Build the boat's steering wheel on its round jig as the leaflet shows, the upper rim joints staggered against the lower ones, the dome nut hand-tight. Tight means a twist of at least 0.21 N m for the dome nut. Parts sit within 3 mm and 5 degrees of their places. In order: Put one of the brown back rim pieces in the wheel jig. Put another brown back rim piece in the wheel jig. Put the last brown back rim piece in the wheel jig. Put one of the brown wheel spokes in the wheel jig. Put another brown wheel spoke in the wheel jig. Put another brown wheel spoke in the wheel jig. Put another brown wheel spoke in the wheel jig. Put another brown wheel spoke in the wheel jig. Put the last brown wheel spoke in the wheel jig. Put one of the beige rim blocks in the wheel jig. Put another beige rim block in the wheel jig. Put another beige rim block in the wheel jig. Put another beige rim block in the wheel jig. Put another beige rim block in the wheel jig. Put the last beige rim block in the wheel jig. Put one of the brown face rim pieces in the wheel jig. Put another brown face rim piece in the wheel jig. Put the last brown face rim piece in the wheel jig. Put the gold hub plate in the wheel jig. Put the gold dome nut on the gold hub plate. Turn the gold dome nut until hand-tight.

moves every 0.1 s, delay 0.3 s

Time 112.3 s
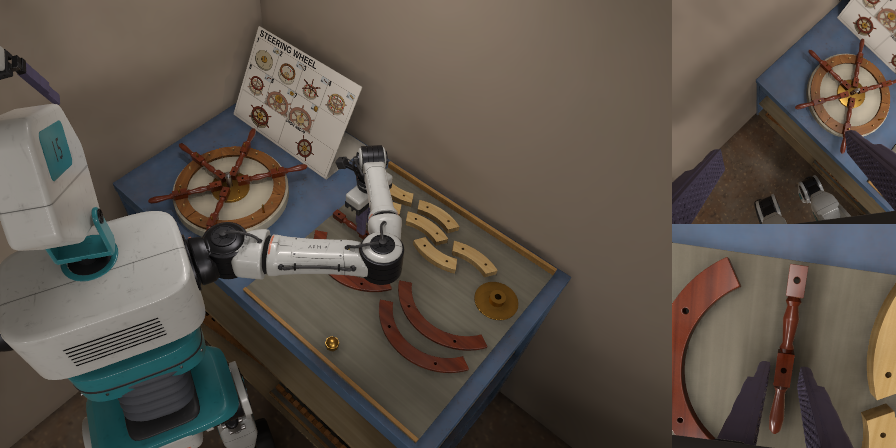C552 R519818487500600500568500573030e522741413 L341700474512593535597481516128e296684404

R501510500
R500504500
hold
hold
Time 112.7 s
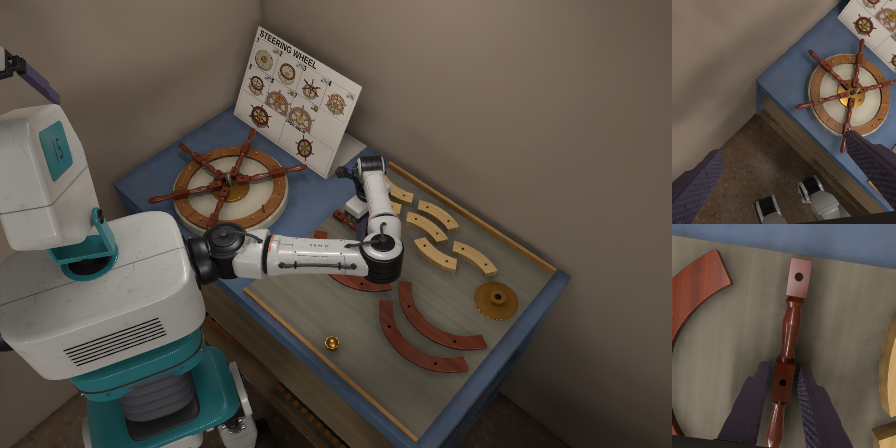C552 R519825487500600500568500573030e522743414 L341700474512593535597481516128e296684404

R500500500500500500470
hold
hold
hold
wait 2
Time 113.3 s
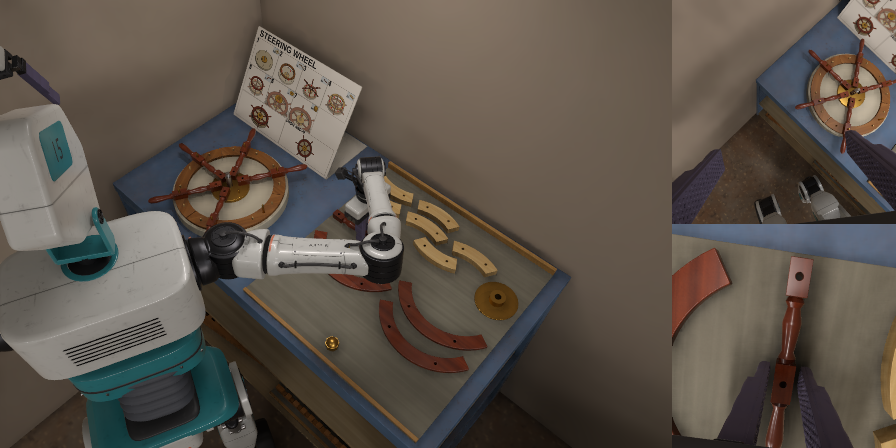C552 R519826487500600500568500573030e522743414 L341700474512593535597481516128e296684404

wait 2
R500494500
R500487500
R496476501
R490466503
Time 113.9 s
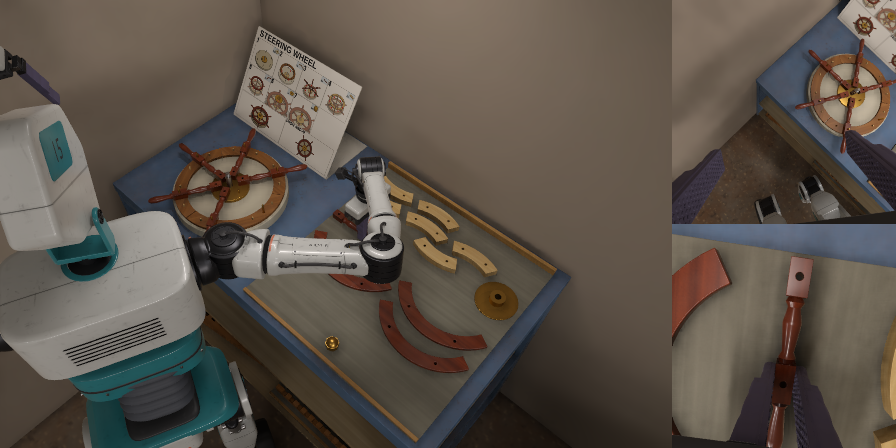C552 R519825487500600500568500573019e522743413 L341700474512593535597481516128e296684404

R479460505e500500504
R469460508e500502512
R457467512e500501522
R447476514
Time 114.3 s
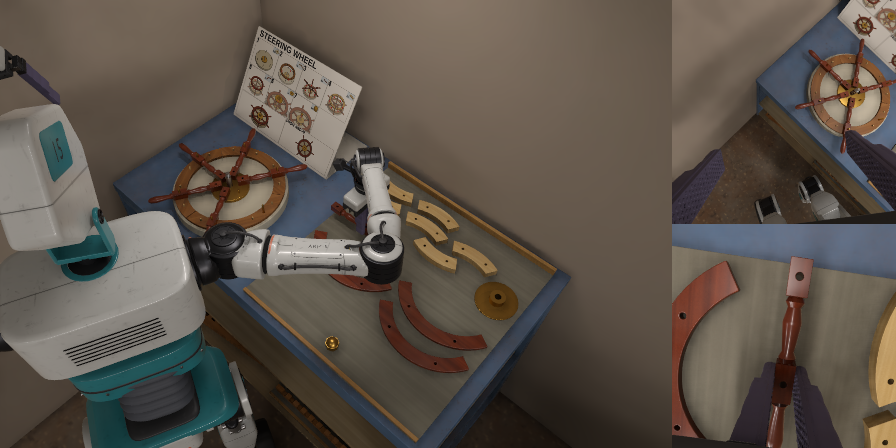C552 R516813488500600500568500573019e522742413 L341700474512593535597481516128e296684404

R440487515
R437495515
R435499514
R436500513
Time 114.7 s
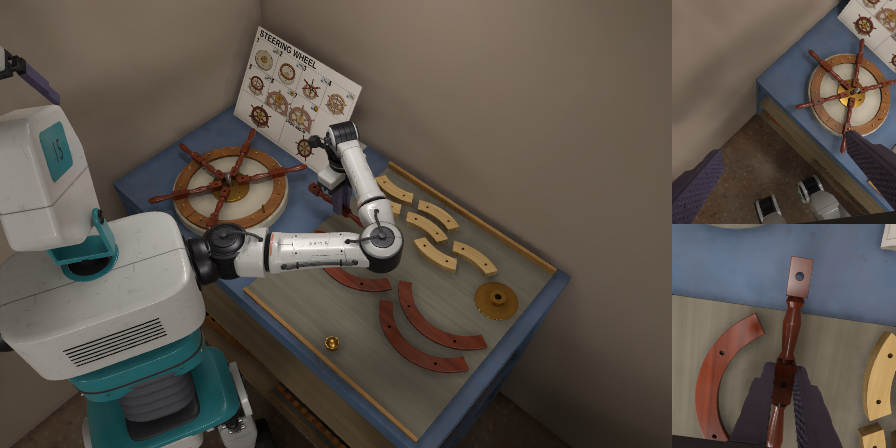C552 R496800493501600500568499573019e521741425 L341700474512593535597481516128e296684404

R439500512
R444501511
R454503508
R464506506
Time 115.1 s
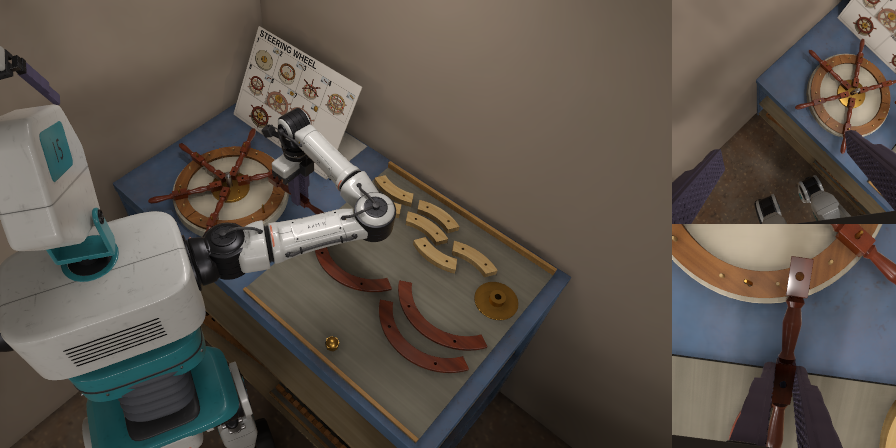C552 R468800499501600500568500573019e516742446 L341700474512593535597481516128e297684404

R477512504
R488516502
R495514501
R499510500
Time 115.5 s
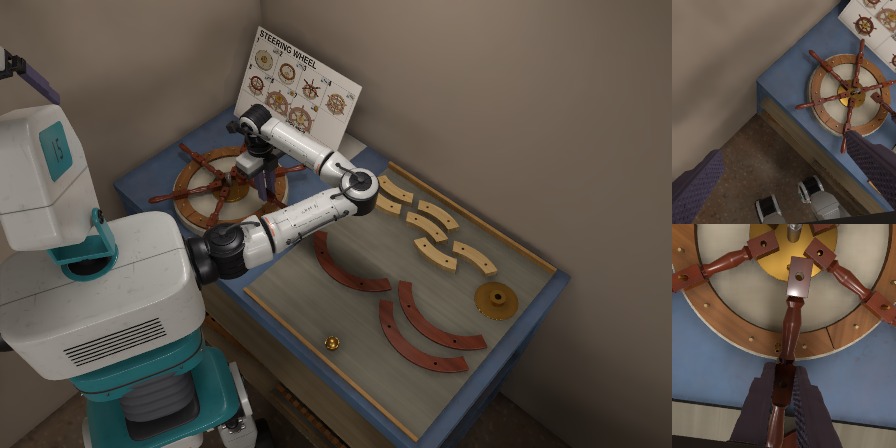C552 R449802503500600500568500573019e509744459 L341700474512593535597481516128e297684404

R500505500
hold
hold
hold
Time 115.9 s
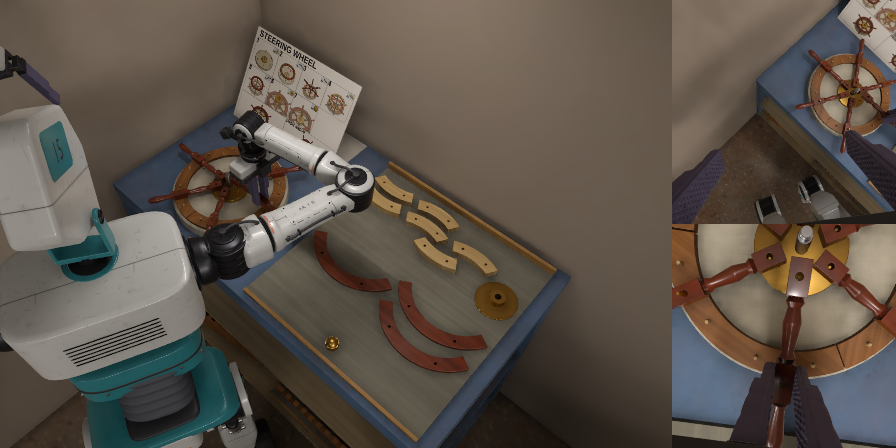C552 R447807503500600500568500573019e509744460 L341700474512593535597481516128e296684404

R500500501
R500501502
R500503501
R500505500
R500506500
R500505500
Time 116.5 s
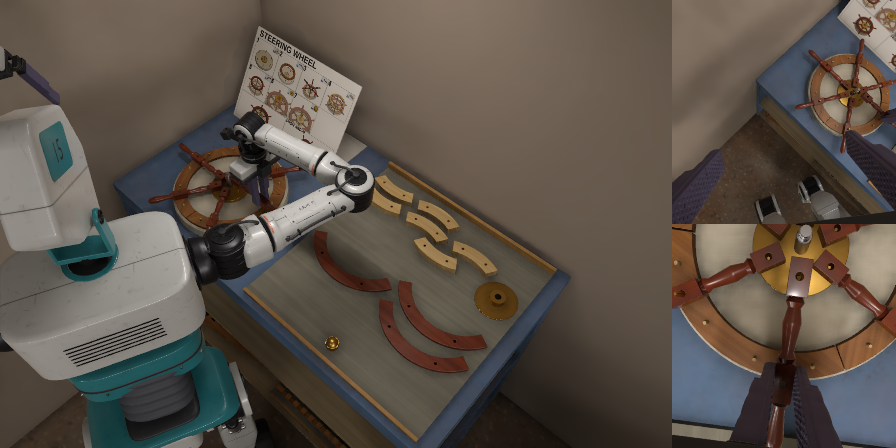C552 R447808503500600500568500573019e509744460 L341700474512593535597481516128e296684404

R500505500
R500505500
R500506500
R500506500
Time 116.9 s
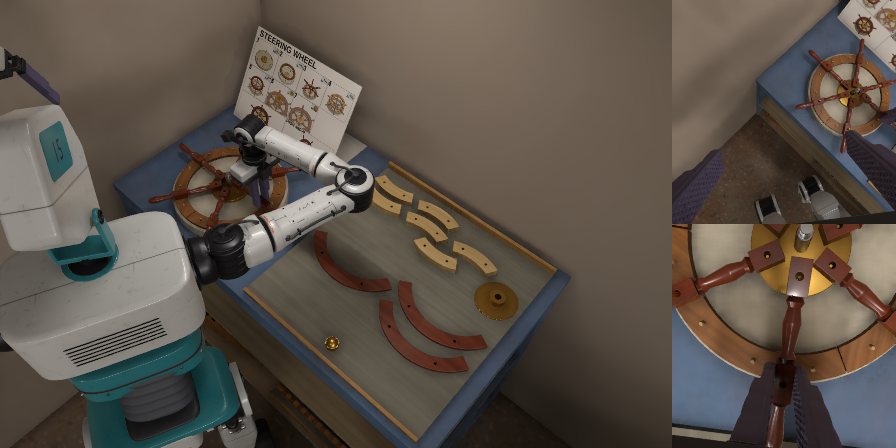C552 R447810503500600500568500573019e509745460 L341700474512593535597481516128e296684404

R500505500
R500505500
R500506500
R500506500
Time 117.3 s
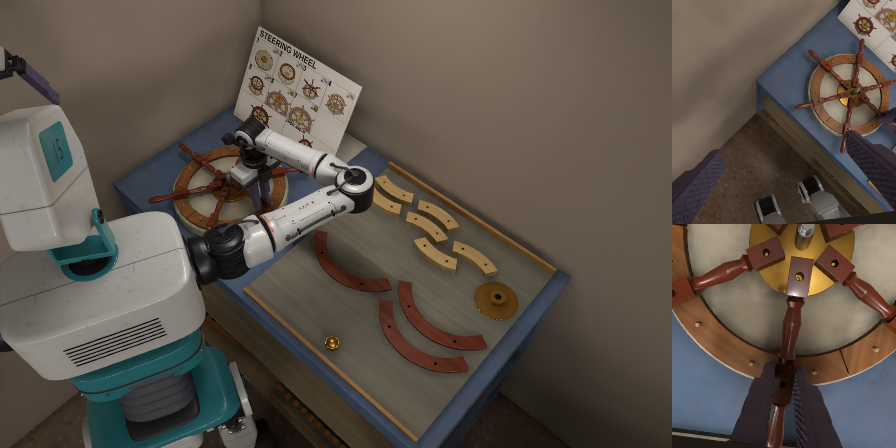C552 R447813503500600500568500573019e509745460 L341700474512593535597481516128e296684404

R500505500
R500505500
R500505500
R500505500
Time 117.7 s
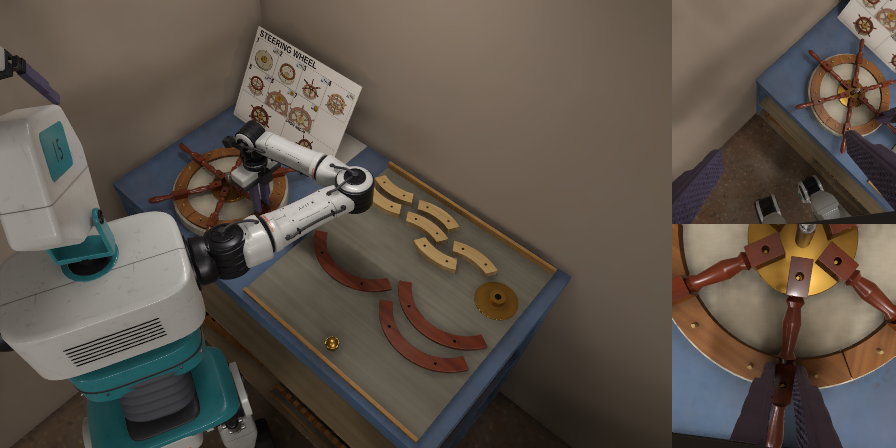C552 R447815503500600500568500573019e509745460 L341700474512593535597481516128e296684404

hold
hold
hold
R500500501500499500514
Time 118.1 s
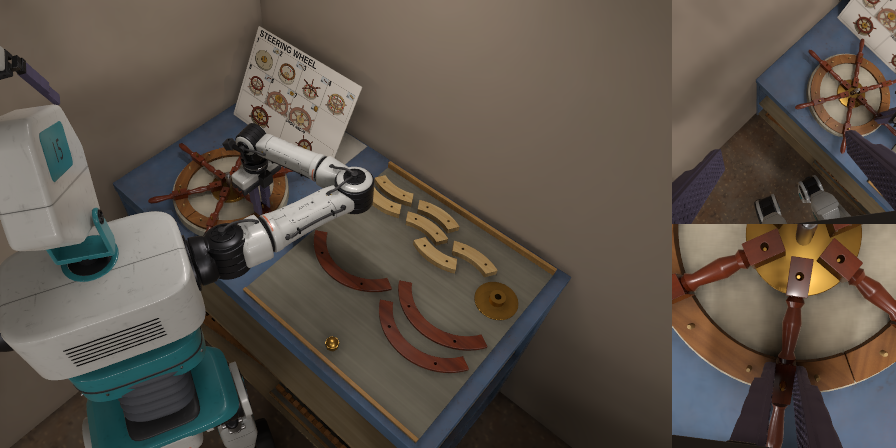C552 R447817503500600500568500573019e509746460 L341700474512593535597481516128e296684404

R500500501500499500508
R500500500
hold
hold
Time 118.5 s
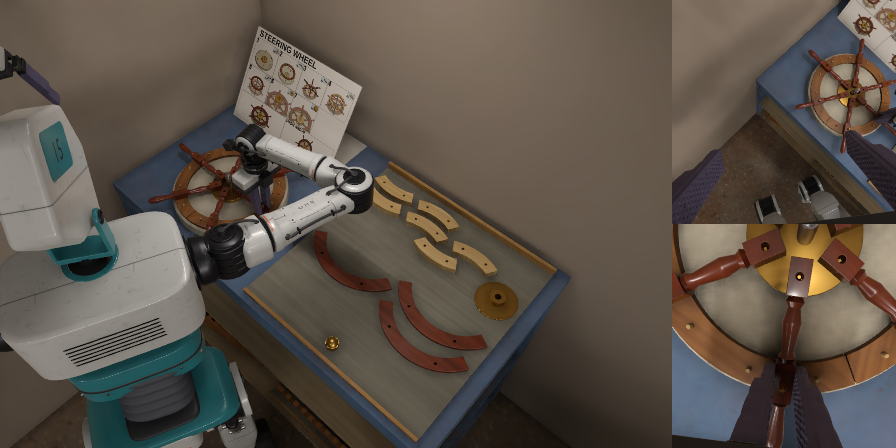C552 R447817503500600500567500574019e509746460 L341700474512593535597481516128e296684404

hold
R500497500
R500492500
R501483501
R505473501
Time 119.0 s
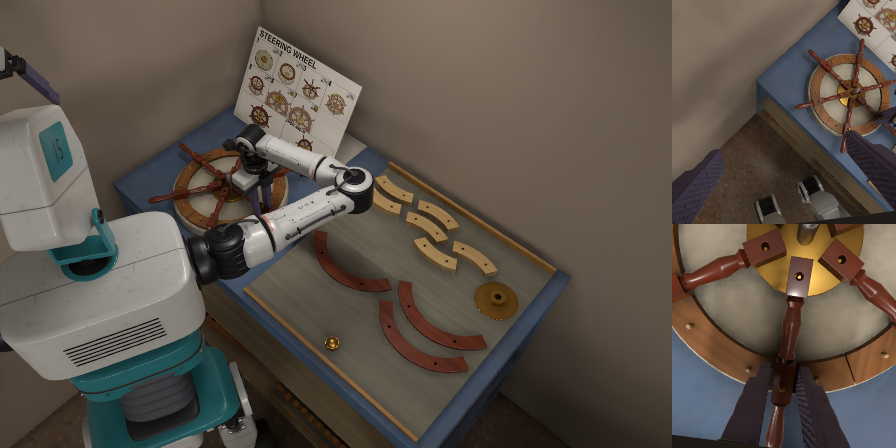C552 R447817503500600500567500574027e509746460 L341700474512593535597481516128e296684404

R512469502500501500518
R521471505
R533479507
R544490508
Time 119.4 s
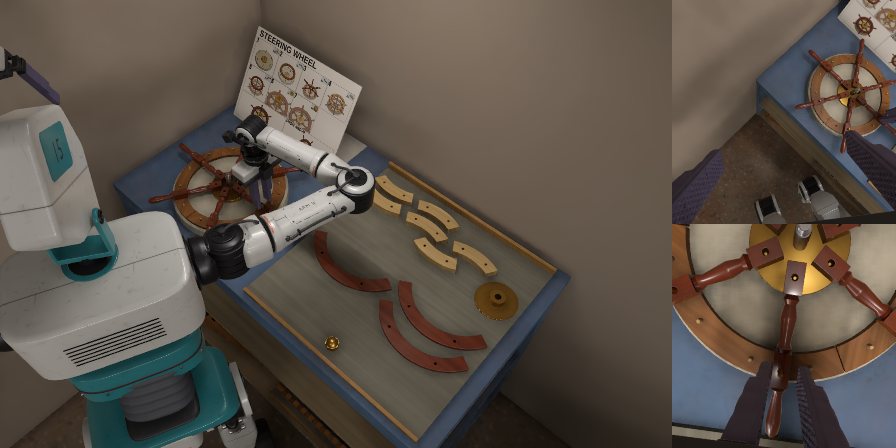C552 R450807504500600500568500574027e510744458 L341700474512593535597481516128e296684404

R553496510
R559499511
R562500511e509501478 Le500500500
R563500511
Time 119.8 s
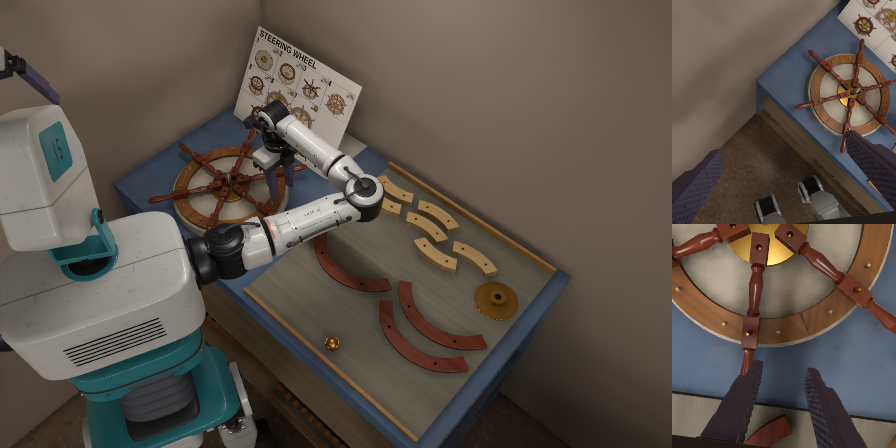C552 R468801508499600500568500573045e515742449 L341700474513593535597481516128e296684404

R564501510
R564504509
R562508509
R559514508
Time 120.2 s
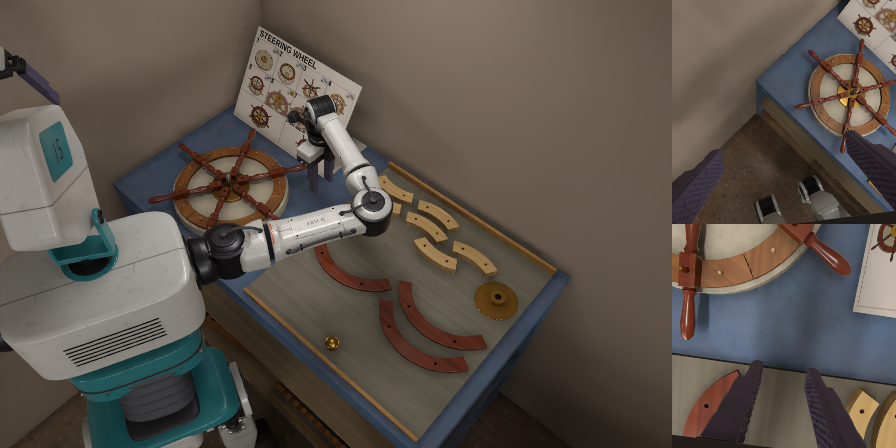C552 R496801512499600500568501573045e518742441 L341700474513593535597481516128e296684404

R552519506
R542522505
R531520503
R519513503
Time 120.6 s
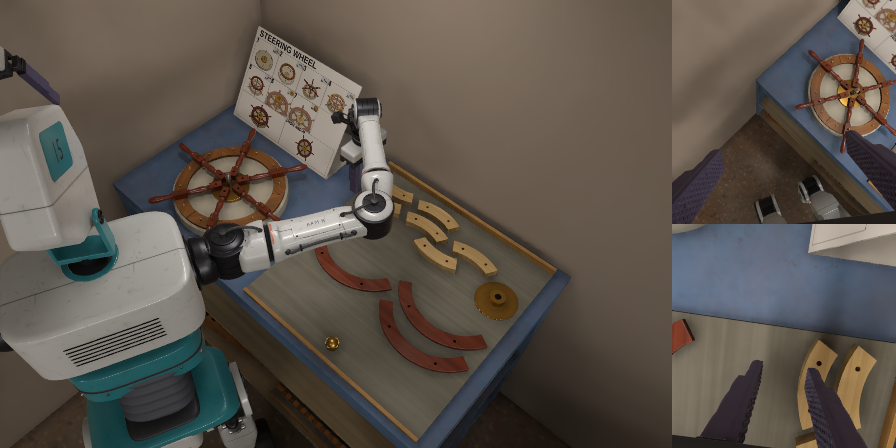C552 R521806515499600500568501573045e518742440 L341700474512593535597481516128e296684404

R510507502
hold
R501501500
R500500500
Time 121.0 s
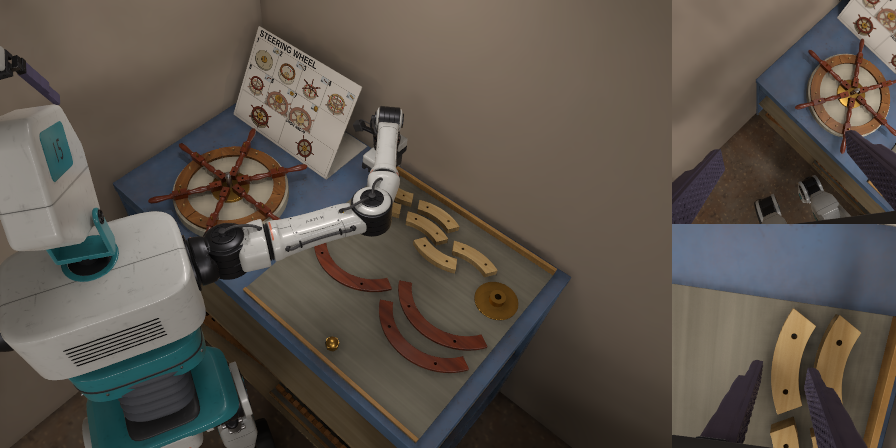C552 R531812516499600500568501574045e517742442 L341700474512593535597481516128e296684404

hold
hold
hold
R499500501
hold
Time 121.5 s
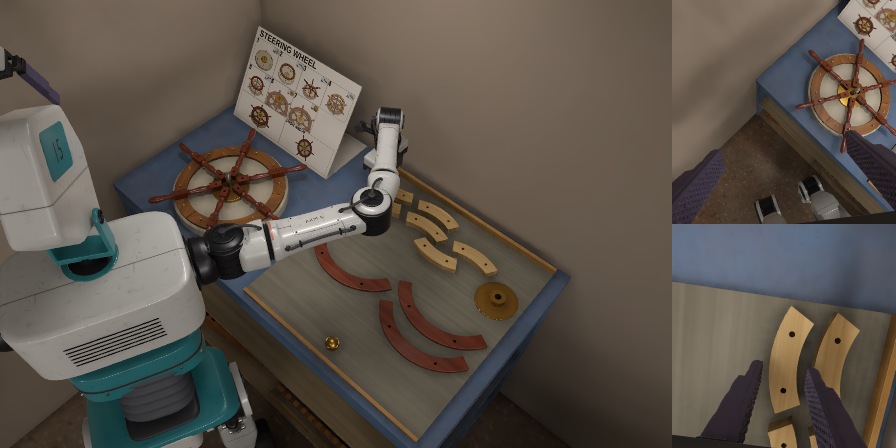C552 R531813516500600500568500573045e518742442 L341700474512593535597481516128e296684404

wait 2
R500503500
R500508500
R500514500
R500519500
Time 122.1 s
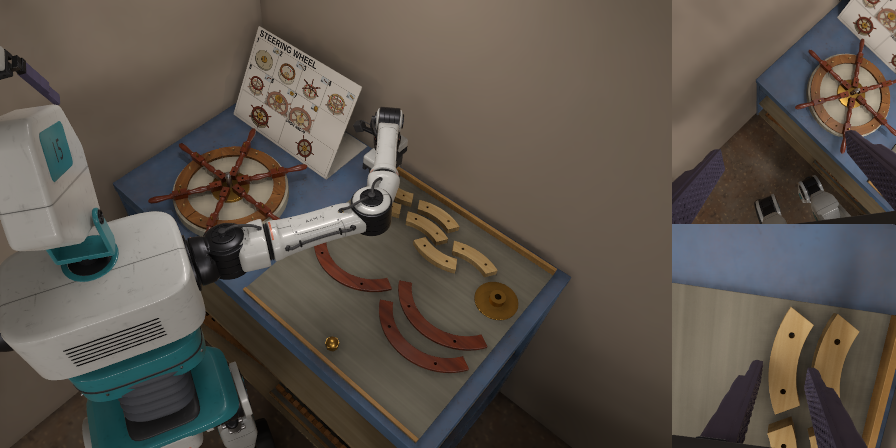C552 R531813516500600500568500573045e517742442 L341700474512593535597481516128e296684404

R500522500
R501521500
R500516500
R500510500
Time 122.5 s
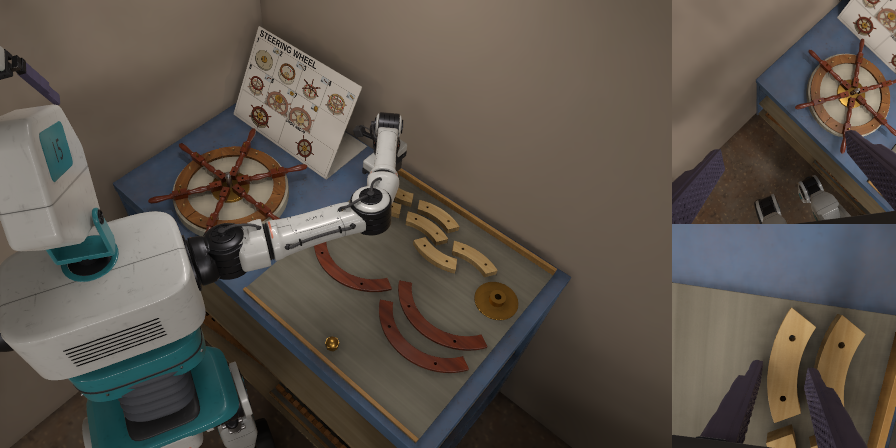C552 R531819516500600500568500574045e517742443 L341700474512593535597481516128e296684404

hold
hold
R500500500500500500460
R500500500500500500460
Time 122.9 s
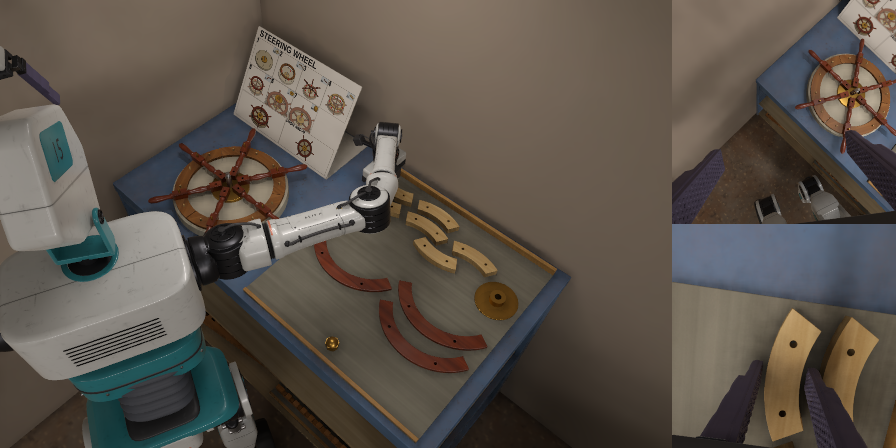C552 R531826516500600500568500574045e517742444 L341700474512593535597481516128e296684404

R500500500500500500460
hold
R500500500500500500460
R500500500500500500490
R500500500500500500490
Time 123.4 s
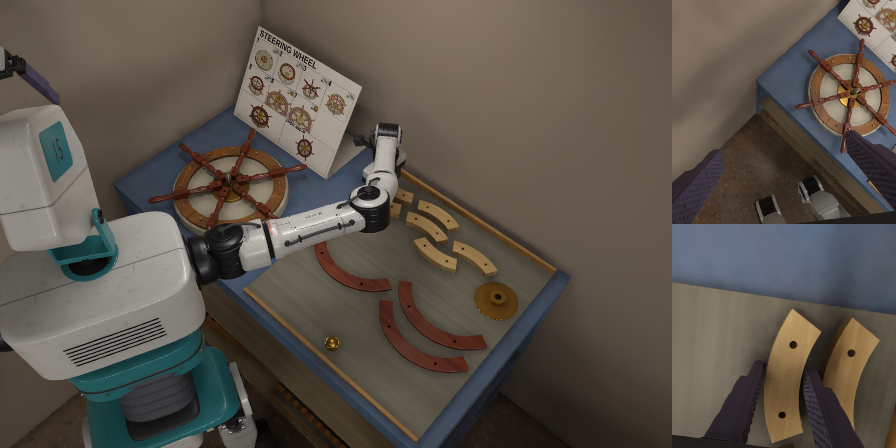C552 R531826516500600500568500574036e517742444 L341700474512593535597481516128e296684404

R500500500500500500490
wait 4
R500494500
R499487500
R496476500
R490467499e503500493
R480460499e503501494
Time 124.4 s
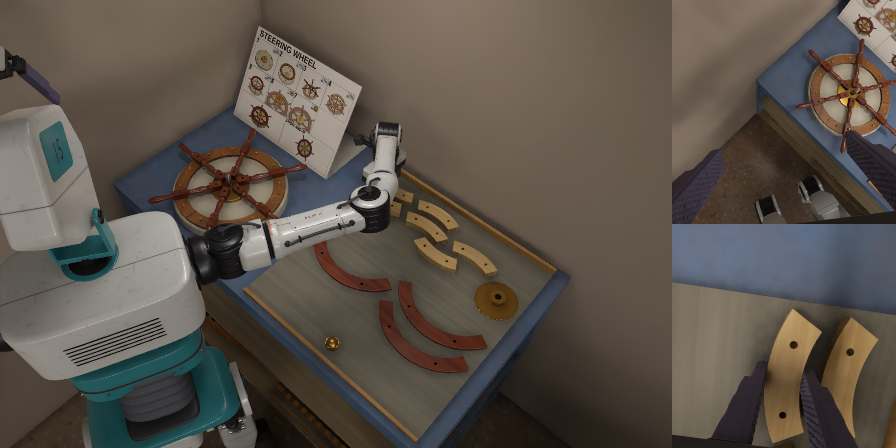C552 R531823516500600500568500574035e517742444 L341700474512593535597481516128e296684404

R470459499e502501496
R457466499
R446475498
R439486497
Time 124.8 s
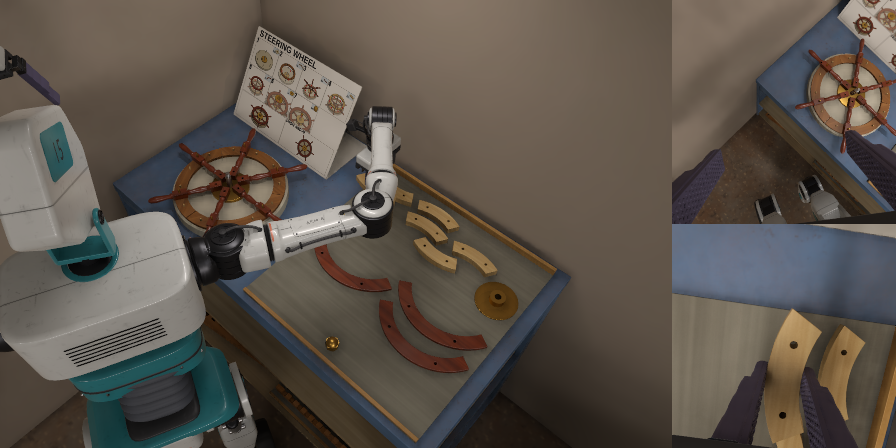C552 R522807516500600501568499573035e518742441 L341700474512593535597481516128e297684404

R436495496
R434500495
R434500495
R434501494
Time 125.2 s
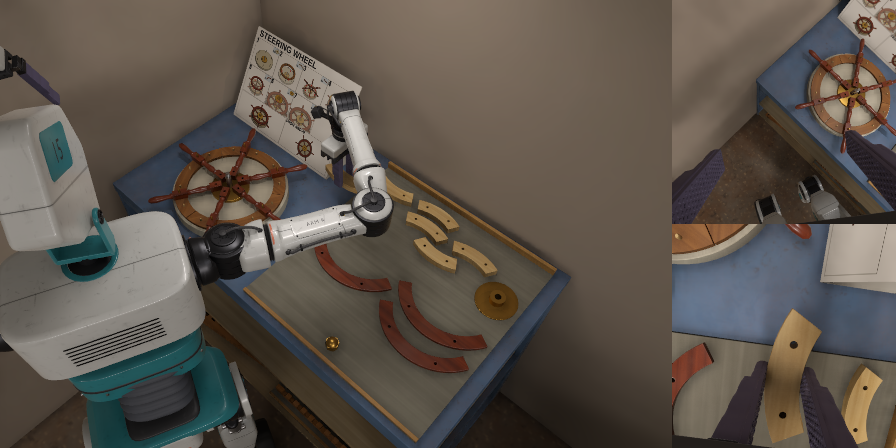C552 R497800515501600501568499573035e517742443 L341700474512593535597481516128e296684404

R434501493
R434500492
R434500491
R435500490e476500536 Le500500500
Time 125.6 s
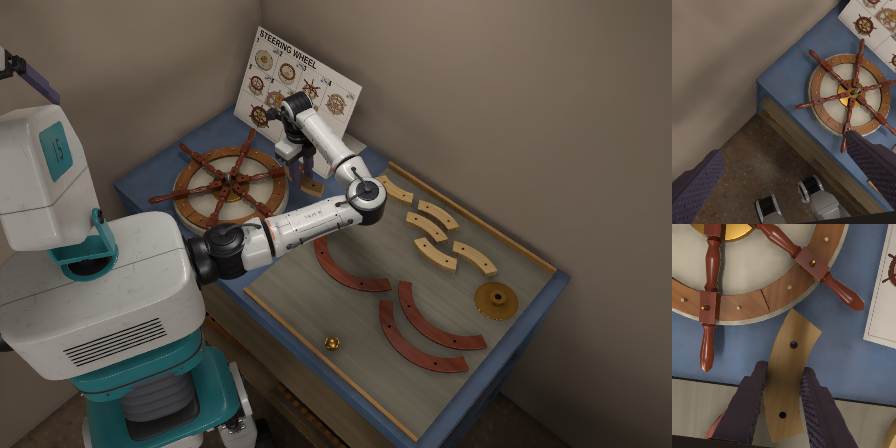C552 R469800512501600500568499573035e513743453 L341700474512593535597481516128e296684404

R435500490e471498537
R436500490500500500500e466499538
R436501489e461501538
R437501489e458501535
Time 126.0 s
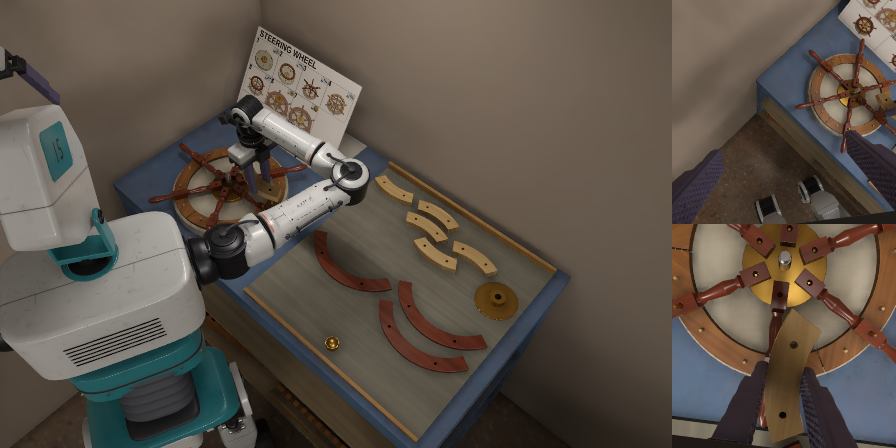C552 R440799508500600500568499573035e502743468 L341700474512593535597481516128e296684404

R440502489e457500530
R448508489
R458514491
R470519494
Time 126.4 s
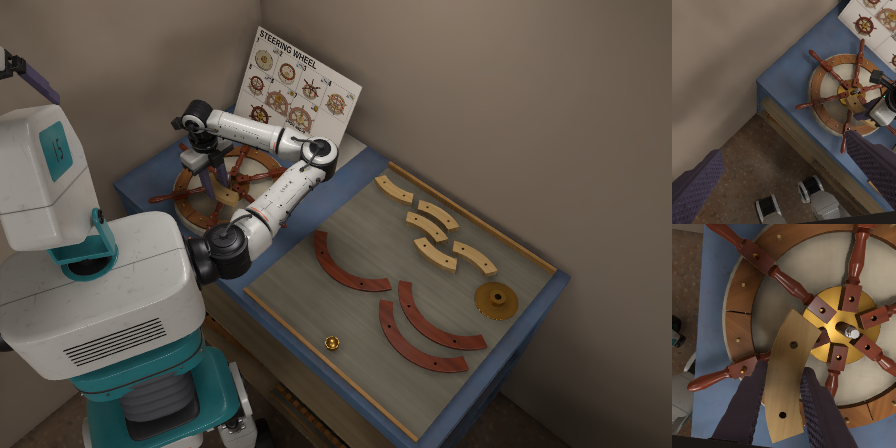C552 R412800503501600500568499573035e483743484 L341700474512593535597481516128e296684404

R480520496
R490516498
R497510499
hold
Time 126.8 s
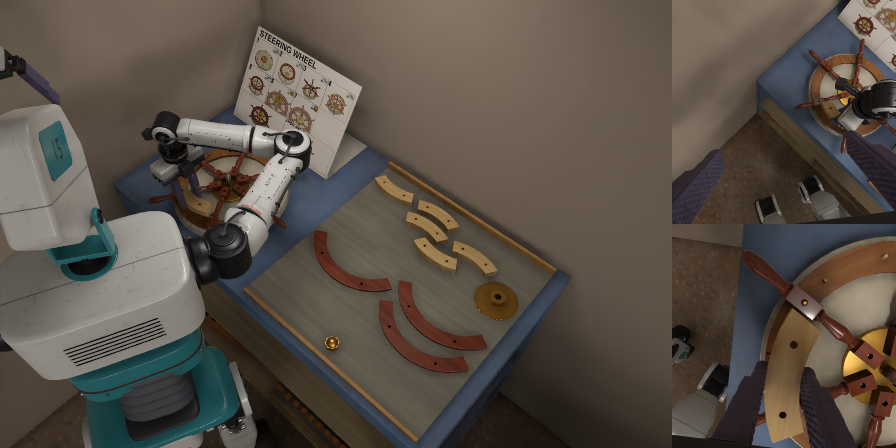C552 R398808500501600500568500573035e472746490 L341700474512593535597481516128e296684404

R500501500
hold
hold
R500500500
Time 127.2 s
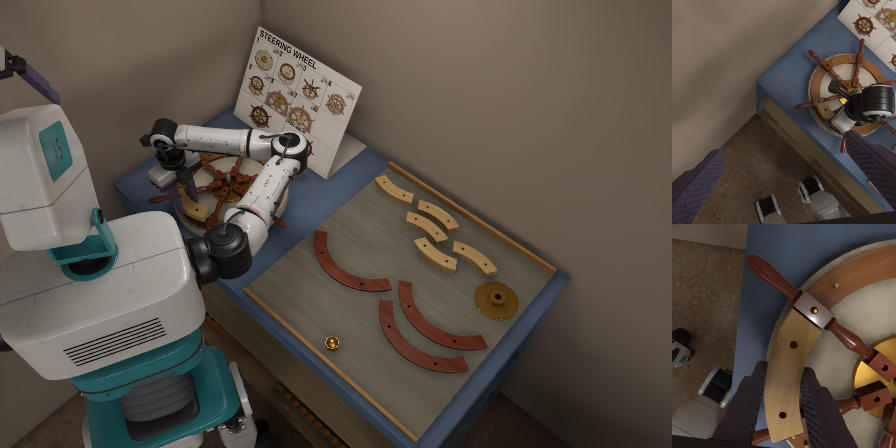C552 R397810500500600500568500573035e471748490 L341700474512593535597481516128e296684404

R500502500
R501504499
R501505499
R500505500
R500505501
R501505501
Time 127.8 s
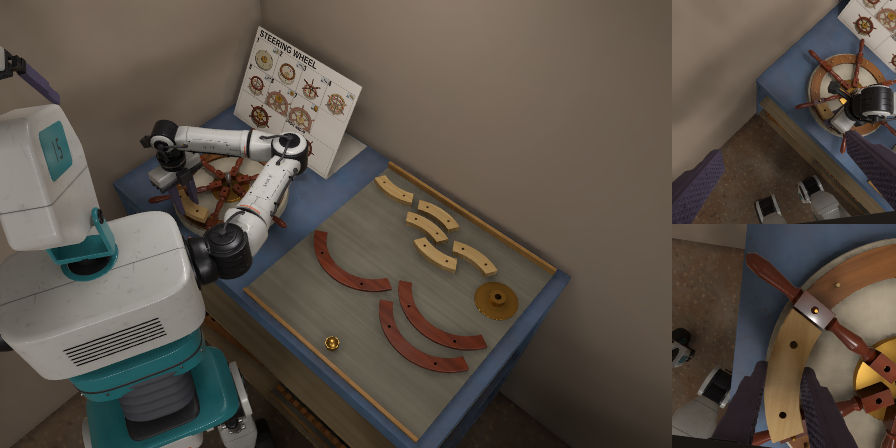C552 R397812500500600500568500574035e471748490 L341700474512593535597481516128e296684404

R501505501
R501505501
R501505501
R501505500
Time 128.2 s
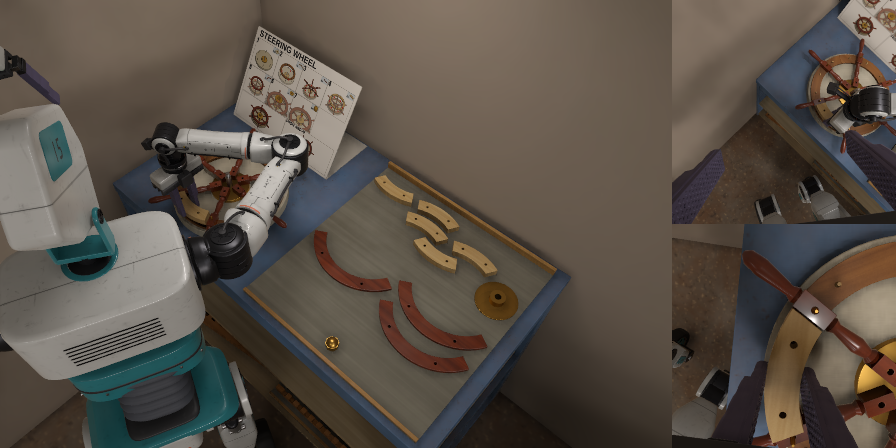C552 R397814500500600500568500574035e472749490 L341700474512593535597481516128e296684404

R500505500
R500505500
hold
hold
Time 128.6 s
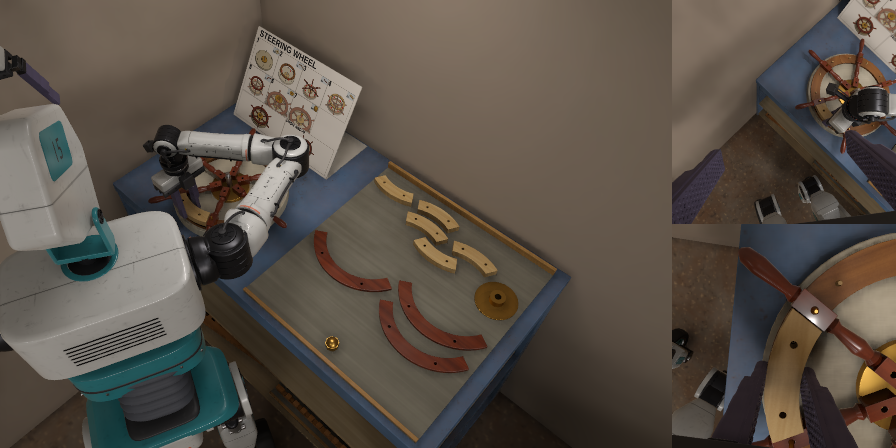C552 R398817500500600500568500573035e472750489 L341700474512593535597481516128e296684404

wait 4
R501500499
hold
R500500500
hold
hold
